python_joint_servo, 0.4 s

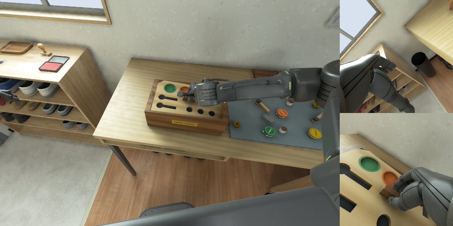R joints 86 47 -112 115 28 -65 112, 540 -158 1002, 16 17 -97, 95 -30 11, 9, tips 13 30 104, 19 51 105, 5 51 104, -9 36 47, -18 35 43. L joints 123 86 -130 93 99 -46 -13, 500 480 1090, 0 0 -100, -97 26 0, 81, tips 13 10 103, 18 -89 104, 3 -90 105, -11 -90 102, -24 -88 86. Torso joints 836. Base. Head -9 54. Camera 126 -9 1496, 57 -9 -81, -15 -99 0
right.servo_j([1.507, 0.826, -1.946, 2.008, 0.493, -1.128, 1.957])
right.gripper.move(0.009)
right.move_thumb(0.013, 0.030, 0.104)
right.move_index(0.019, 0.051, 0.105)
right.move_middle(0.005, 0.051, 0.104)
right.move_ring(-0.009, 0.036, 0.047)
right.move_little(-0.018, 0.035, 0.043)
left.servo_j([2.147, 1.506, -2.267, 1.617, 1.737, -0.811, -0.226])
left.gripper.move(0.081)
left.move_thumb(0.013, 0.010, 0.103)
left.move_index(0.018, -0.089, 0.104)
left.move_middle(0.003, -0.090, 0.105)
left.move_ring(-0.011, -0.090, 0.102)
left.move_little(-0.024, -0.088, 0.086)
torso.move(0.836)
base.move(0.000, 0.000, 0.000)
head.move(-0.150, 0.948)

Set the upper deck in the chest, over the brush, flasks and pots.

right.servo_j([1.500, 0.793, -1.955, 1.974, 0.522, -1.141, 1.926])
right.gripper.move(0.000)
right.move_thumb(0.015, 0.041, 0.100)
right.move_index(0.019, 0.047, 0.104)
right.move_middle(0.004, 0.044, 0.101)
left.servo_j([2.148, 1.507, -2.267, 1.619, 1.735, -0.811, -0.224])
head.move(-0.147, 0.947)
